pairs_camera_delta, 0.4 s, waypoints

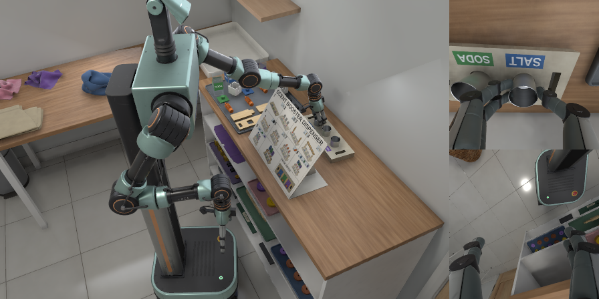R 1 310 1423, 6 78 62, 10 -63 77, 126, tips 0 -75 146, 12 74 147, -12 74 147. L 462 -148 1893, 28 64 72, -31 -65 69, 35, tips 0 26 145, 12 -26 146, -12 -25 146. Base. Camera 1315, -6 -71 -71

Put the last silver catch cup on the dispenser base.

R: position x=+0 y=+0 z=+0 index index_x=+0 index_y=+0 index_z=+0 middle middle_x=+0 middle_y=+0 middle_z=+0 | L: position x=-1 y=+0 z=+1 rotation rx=+0.0 ry=-0.1 rz=+0.1 grip=+11 thumb thumb_x=+0 thumb_y=+6 thumb_z=+0 index index_x=+0 index_y=-7 index_z=+1 middle middle_x=+0 middle_y=-7 middle_z=+0 | base forward=+0 left=+0 turn_left=+0.0
